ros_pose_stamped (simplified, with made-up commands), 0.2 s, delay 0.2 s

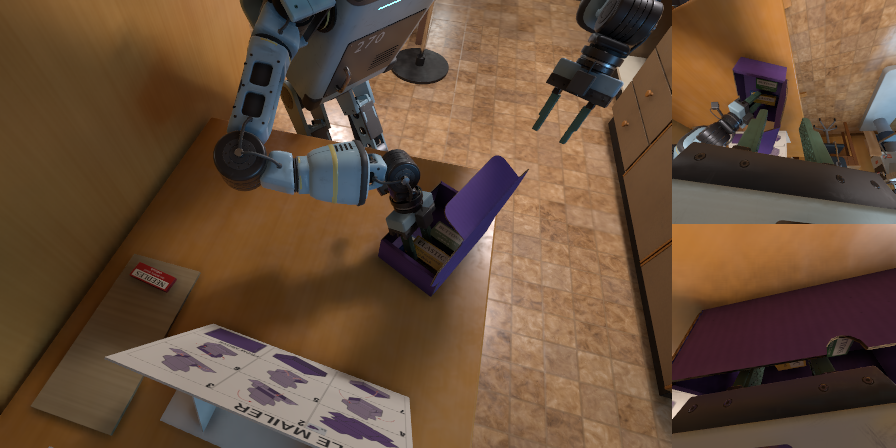R 520 -241 787, 44 6 -89, -16 99 -1, 50. L 576 11 1031, 7 -46 -88, 99 12 2, 45. Base. Camera 752 -691 1544, -44 37 -82, 64 77 1
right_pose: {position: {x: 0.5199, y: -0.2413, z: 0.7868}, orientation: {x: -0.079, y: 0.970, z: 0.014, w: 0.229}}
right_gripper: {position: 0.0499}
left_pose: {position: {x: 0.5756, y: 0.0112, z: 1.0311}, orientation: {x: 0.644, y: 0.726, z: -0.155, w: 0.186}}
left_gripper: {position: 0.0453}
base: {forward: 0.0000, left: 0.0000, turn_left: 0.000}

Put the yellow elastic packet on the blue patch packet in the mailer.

right_pose: {position: {x: 0.5194, y: -0.2426, z: 0.7809}, orientation: {x: -0.075, y: 0.973, z: 0.014, w: 0.219}}
right_gripper: {position: 0.0629}
left_pose: {position: {x: 0.5765, y: 0.0108, z: 1.0315}, orientation: {x: 0.644, y: 0.726, z: -0.155, w: 0.186}}
base: {forward: 0.0000, left: 0.0001, turn_left: 0.000}
